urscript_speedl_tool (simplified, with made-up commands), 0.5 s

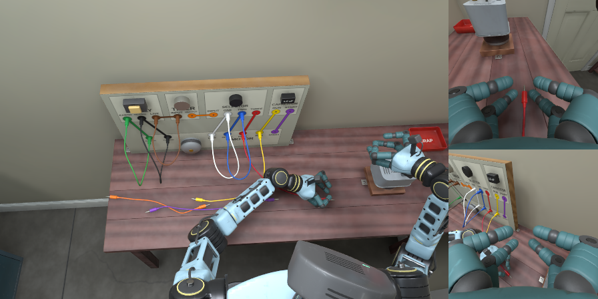R 431 856 467, -49 43 76, 84 0 55, 25, tips 19 -21 109, 19 21 110, -19 17 131, -19 -16 131. L 370 1143 414, 90 42 -11, -12 0 -99, 25, tips 19 20 109, 19 -21 109, -19 -17 131, -19 17 131. Base. Camera 1996, 0 89 46, 100 0 0

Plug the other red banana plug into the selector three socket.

right: speedl(in_tool([0.000, 0.000, 0.000, 0.00, 0.00, 0.00]), a=5)
right: rq_move(198)
right: set_thumb([0.000, 0.000, 0.000])
right: set_index([0.000, 0.000, 0.000])
right: set_middle([0.000, 0.000, 0.000])
right: set_ring([0.000, 0.000, 0.000])
left: speedl(in_tool([-0.030, 0.007, 0.018, -0.02, 0.02, 0.01]), a=5)
left: rq_move(197)
left: set_thumb([0.000, 0.000, 0.000])
left: set_index([0.000, 0.000, 0.000])
left: set_middle([0.000, 0.000, 0.000])
left: set_ring([0.000, 0.000, 0.000])
set_base([0.000, 0.000, 0.000])
